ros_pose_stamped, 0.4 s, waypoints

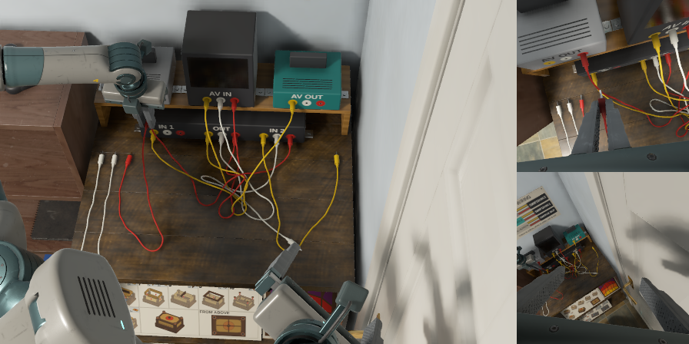R 304 -221 677, 66 29 -69, 5 -93 -36, 128. L 567 488 168, 16 10 -98, 54 -84 0, 11. Base. Camera -41 -419 1527, 41 38 -83, 66 -75 -1
right_pose: {position: {x: 0.3043, y: -0.2209, z: 0.6768}, orientation: {x: -0.918, y: 0.043, z: -0.353, w: 0.177}}
right_gripper: {position: 0.1280}
left_pose: {position: {x: 0.5673, y: 0.4882, z: 0.1684}, orientation: {x: -0.956, y: -0.277, z: -0.094, w: 0.028}}
left_gripper: {position: 0.0110}
base: {forward: 0.0000, left: 0.0000, turn_left: 0.000}

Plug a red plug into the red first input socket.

right_pose: {position: {x: 0.3048, y: -0.2213, z: 0.6766}, orientation: {x: -0.918, y: 0.043, z: -0.353, w: 0.178}}
left_pose: {position: {x: 0.6367, y: 0.4727, z: 0.1126}, orientation: {x: -0.945, y: -0.312, z: -0.094, w: 0.034}}
left_gripper: {position: 0.0002}
